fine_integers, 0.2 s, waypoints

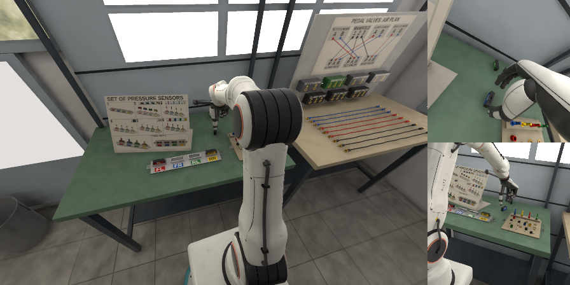R 725 -99 936, 0 1 -100, 94 -33 0, 69, tips 21 22 177, 34 112 178, 9 112 178, -14 57 94, -30 56 84. Base. Camera 20 132 1492, 68 -21 -70, -30 -95 0
72546,-9850,93602,-25573,-18181,-90,6877,2138,2157,17687,3406,11160,17822,922,11168,17813,-1412,5725,9392,-3028,5595,8414,0,0,0

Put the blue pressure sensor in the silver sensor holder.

72566,-9757,92653,-25573,-18178,-92,6871,2143,2145,17688,3403,11168,17821,918,11170,17808,-1417,5732,9413,-3047,5614,8388,-2,23,0
